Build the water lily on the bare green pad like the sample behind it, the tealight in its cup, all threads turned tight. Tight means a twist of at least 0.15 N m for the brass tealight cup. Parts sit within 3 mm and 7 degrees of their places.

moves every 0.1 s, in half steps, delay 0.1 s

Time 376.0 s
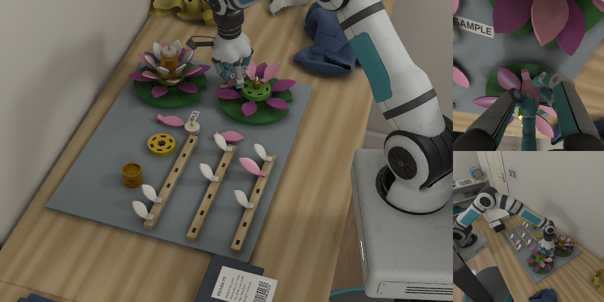C546 R515797604510599502582490557024t500515627i525492646m516519647r513484592l477494643e562680535

R502470498m484501498l491488501
R502470498m495499500l498498501
R502476498t500502497m504499500l503505501
R502486498m509498501l506508501
Rt500502497l505506501
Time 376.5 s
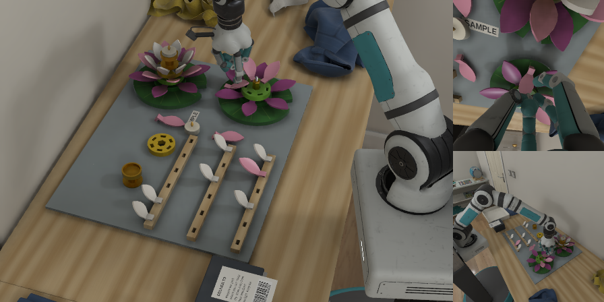C546 R515791604510599502582491557021t500515626i525492646m508518646r513484593l472488645e564677533

Rl504503501
Rt500502498
R495494494
R483482488501500506500t500502499
R461468471501500512500
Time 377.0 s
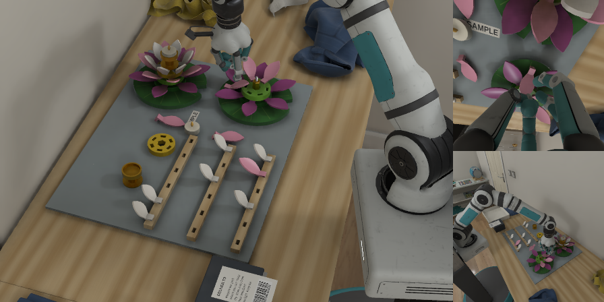C546 R514790603509600502582491557022t500515627i525492646m512518647r513483592l477493646e563677533

R434456454500500520500
R412460440500500526500
R403474433501500530500t500502497
R399492431501500530500
R397510431501500530500t500502497
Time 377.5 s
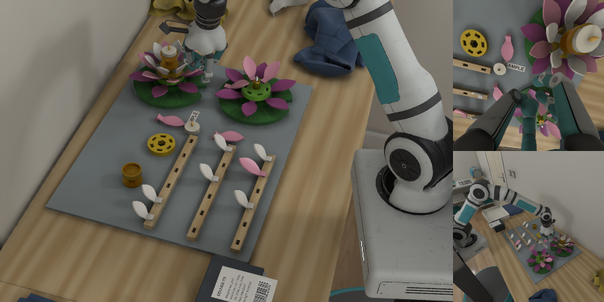C546 R491782589488599503582508557022t500515626i525492646m512518647r513484593l477493646e563671524

R395530431501500532500
R397556431501498532500t500502498
R406574438503498530500
R423584449502500524500t500502499
R446574463500500518500t500502498
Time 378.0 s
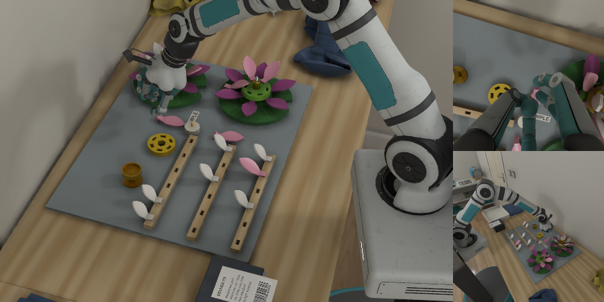C546 R461797570461592505576530558022t500515627i525492646m513518647r513483592l477493646e551677520

R472552480499500512500
R491532493t500502497
R500524498t500502497
R502520500
R502514500
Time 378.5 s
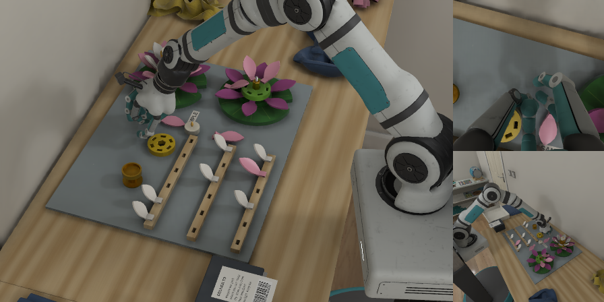C546 R457807567456590504574534558023t500515626i525492646m513518647r513484593l477493646e547682521

R502506500t500502498
Rt500502499
R502500500
hold
hold
